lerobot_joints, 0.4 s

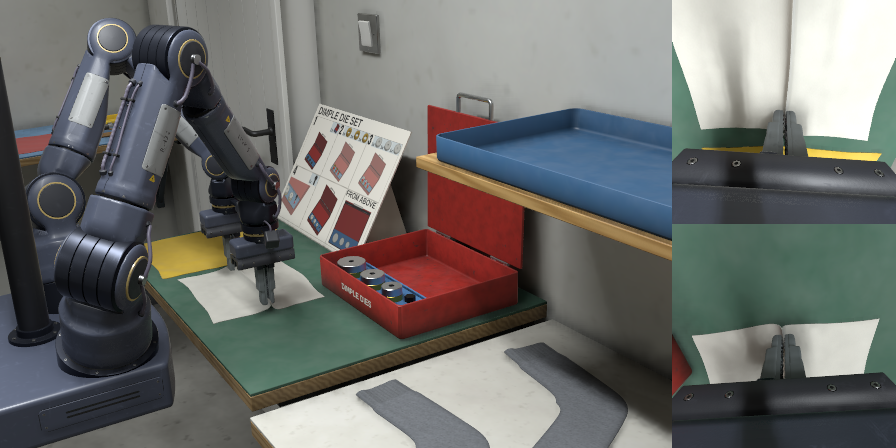R joints -45 44 -22 112 -4 36 125, 384 -35 872, 0 0 -100, -100 7 0, 2. L joints 3 32 13 117 -42 42 -51, 399 169 872, 0 0 -100, -100 7 0, 2. Torso joints 513. Base. Camera -162 -1421 1514, 43 84 -32, 88 -47 -6
{"right_j1.pos": -45.1, "right_j2.pos": 43.8, "right_j3.pos": -22.3, "right_j4.pos": 112.2, "right_j5.pos": -4.5, "right_j6.pos": 35.6, "right_j7.pos": 125.1, "right_grip.pos": 2, "left_j1.pos": 3.2, "left_j2.pos": 32.5, "left_j3.pos": 12.7, "left_j4.pos": 117.2, "left_j5.pos": -42.3, "left_j6.pos": 42.0, "left_j7.pos": -51.4, "left_grip.pos": 2, "t1.pos": 513.0, "forward.pos": 0.0, "left.pos": 0.0, "turn_left.pos": 0.0}

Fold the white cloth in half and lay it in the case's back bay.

{"right_j1.pos": -50.2, "right_j2.pos": 34.1, "right_j3.pos": -24.6, "right_j4.pos": 109.0, "right_j5.pos": -5.6, "right_j6.pos": 49.1, "right_j7.pos": 126.3, "right_grip.pos": 0, "left_j1.pos": 3.4, "left_j2.pos": 22.7, "left_j3.pos": 18.1, "left_j4.pos": 114.0, "left_j5.pos": -33.3, "left_j6.pos": 54.4, "left_j7.pos": -58.1, "left_grip.pos": 0, "t1.pos": 513.4, "forward.pos": -0.1, "left.pos": 0.1, "turn_left.pos": 0.0}
